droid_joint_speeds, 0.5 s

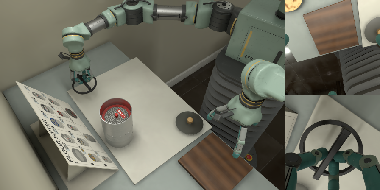R joints 87 64 -91 54 -122 105 -30, 501 -612 971, 0 0 -100, -97 23 0, 8, tips 0 -17 146, 7 7 144, -7 7 144. L joints 105 21 -83 102 -116 122 -50, 449 52 1140, 0 0 -100, 0 -100 0, 142, tips 0 82 147, 71 -41 147, -71 -41 147. Torso joints 410. Base. Camera 942 74 1795, -50 -39 -77, -62 78 1

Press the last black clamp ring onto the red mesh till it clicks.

[0.36, -0.13, -0.06, 0.39, -0.16, 0.43, 0.27, 1.00, 0.000, 0.000, 0.000, 0.000, 0.000, 0.000, 0.000, 0.000, 0.000, 0.00, 0.00, 0.00, 0.00, 0.00, 0.00, 0.00, 0.00, 0.000, 0.000, 0.000, 0.000, 0.000, 0.000, 0.000, 0.000, 0.000, 0.000, 0.000, 0.000, 0.000]
